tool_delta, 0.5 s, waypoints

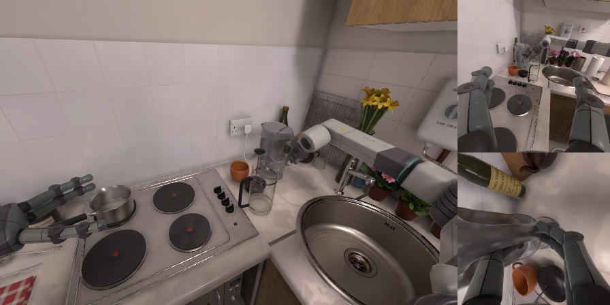R 304 441 738, 0 70 71, 48 63 -62, 9, tips 0 -12 144, 12 11 147, -12 17 147. L -255 269 251, 77 7 63, 63 -6 -77, 126, tips 0 75 145, 12 -74 147, -12 -74 147. Camera 599, 2 51 86, 100 -3 0

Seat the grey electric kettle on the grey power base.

R497506504504500502491t500526485i500475487m500469485 L500500500500500500500
